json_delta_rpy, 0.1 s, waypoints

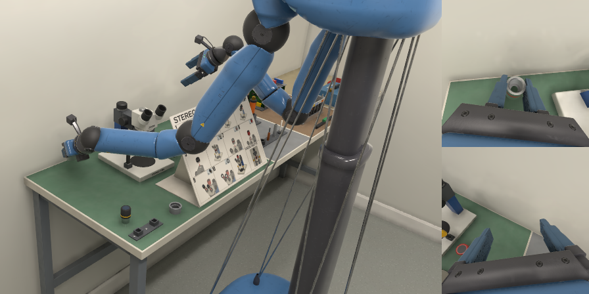R 579 -124 279, 75 14 -64, 47 -80 38, 94. L 687 336 63, 77 -23 -59, -28 -96 0, 33. Base. Camera -481 1223 857, 48 -75 -46, -80 -59 11

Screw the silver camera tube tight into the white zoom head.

{"right": {"position": {"x": -1.3, "y": -0.7, "z": -0.1}}, "left": {"position": {"x": -21.7, "y": -26.3, "z": 53.2}, "rotation": {"roll": 0.0, "pitch": 0.0, "yaw": -5.0}, "grip": 0.00}, "base": {"forward": -0.3, "left": -0.7, "turn_left": 0.0}}
